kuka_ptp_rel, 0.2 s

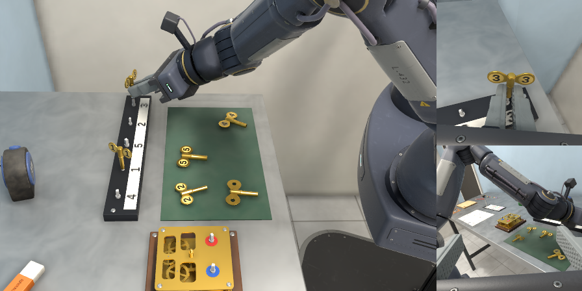R joints 12 -14 -4 145 72 73 55, 272 -74 240, 29 96 -7, 94 -30 -16, 110. L joints 6 40 21 111 -135 40 -60, 613 147 57, 84 2 -54, 3 -100 0, 6. Torso joints 455. Base. Camera 265 748 510, 22 -72 -65, -94 -33 5

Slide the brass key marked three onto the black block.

L: PTP_REL {A1 0.90, A2 0.54, A3 0.36, A4 0.55, A5 -2.49, A6 0.35, A7 1.56}
L: GRIP(0.2)
